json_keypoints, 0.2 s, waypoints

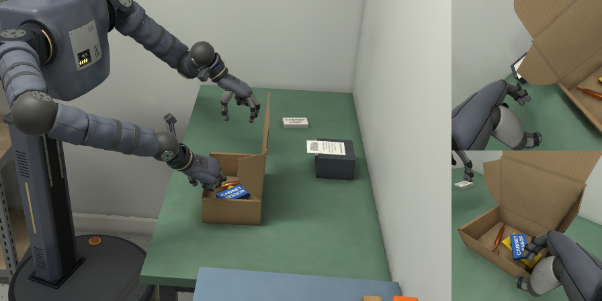R 543 -117 900, -21 37 -91, 87 49 0, 34, tips 15 23 124, 23 71 125, 6 71 125, -10 40 66, -21 39 60. L 524 173 956, 5 2 -100, -96 -27 -6, 59, tips 15 -9 124, 24 -84 126, 6 -84 126, -10 -40 66, -21 -39 59. Base. Camera 1111 -1336 1785, -33 80 -50, 92 39 2
{"right": {"points": [568.1, -161.3, 1008.8, 519.7, -130.6, 900.1, 566.3, -104.1, 900.0], "thumb": [15.2, 22.8, 124.5], "index": [23.4, 71.3, 125.1], "middle": [6.2, 71.4, 125.4], "ring": [-10.0, 40.2, 65.9], "little": [-21.4, 39.2, 59.7]}, "left": {"points": [517.9, 171.0, 1076.0, 486.2, 162.4, 954.0, 562.3, 183.4, 958.4], "thumb": [15.4, -9.5, 124.5], "index": [23.8, -83.6, 125.6], "middle": [6.5, -83.6, 125.6], "ring": [-9.7, -39.9, 65.8], "little": [-21.2, -39.3, 59.5]}, "base": [0.0, 0.0, 0.000]}

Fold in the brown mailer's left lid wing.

{"right": {"points": [566.9, -160.6, 984.3, 523.0, -128.4, 875.1, 561.3, -106.4, 875.1], "thumb": [15.2, 27.7, 124.4], "index": [23.4, 67.8, 125.1], "middle": [6.2, 67.0, 125.4], "ring": [-10.1, 39.5, 65.9], "little": [-21.3, 38.6, 59.8]}, "left": {"points": [556.5, 185.6, 1074.9, 529.7, 178.3, 953.2, 596.3, 197.1, 957.1], "thumb": [15.4, -14.0, 124.5], "index": [23.8, -79.2, 125.6], "middle": [6.5, -77.8, 125.7], "ring": [-9.8, -39.9, 65.1], "little": [-20.9, -39.3, 59.6]}, "base": [-0.2, 0.0, 0.000]}
